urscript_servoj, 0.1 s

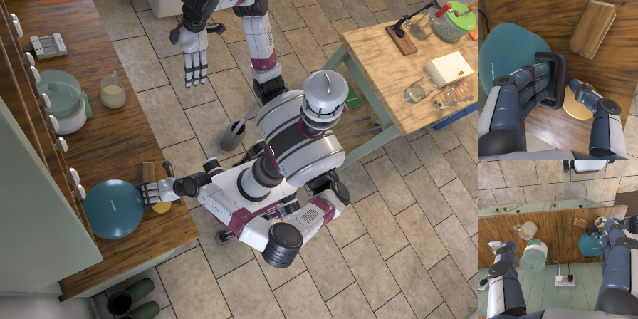R joints 169 31 46 70 143 115 117, 444 -291 472, 0 0 -100, 0 100 0, 126, tips 0 -75 145, 23 74 147, 0 74 147, -23 74 147. L joints 119 14 63 97 -97 -43 87, 612 -57 78, 45 -33 -83, -88 -2 -47, 31, tips 0 26 145, 23 -23 147, 0 -23 147, -23 -23 147. Torso joints 199. Camera 807 235 1261, -42 -21 -88, -85 45 29
servoj([2.9526, 0.5369, 0.8053, 1.2176, 2.4883, 2.0083, 2.0340]) # right
rq_move(0) # right
set_thumb([0.000, -0.075, 0.145]) # right
set_index([0.023, 0.074, 0.147]) # right
set_middle([0.000, 0.074, 0.147]) # right
set_ring([-0.023, 0.074, 0.147]) # right
servoj([2.0836, 0.2378, 1.0954, 1.6889, -1.7013, -0.7571, 1.5137]) # left
rq_move(192) # left
set_thumb([0.000, 0.026, 0.145]) # left
set_index([0.023, -0.023, 0.147]) # left
set_middle([0.000, -0.023, 0.147]) # left
set_ring([-0.023, -0.023, 0.147]) # left
set_torso([0.199])

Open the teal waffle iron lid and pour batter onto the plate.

servoj([2.9516, 0.5367, 0.8051, 1.2170, 2.4885, 2.0082, 2.0339]) # right
servoj([2.0588, 0.2169, 1.0790, 1.6574, -1.7303, -0.7312, 1.5201]) # left
rq_move(203) # left
set_thumb([0.000, 0.021, 0.144]) # left
set_index([0.023, -0.020, 0.146]) # left
set_middle([0.000, -0.020, 0.146]) # left
set_ring([-0.023, -0.020, 0.146]) # left
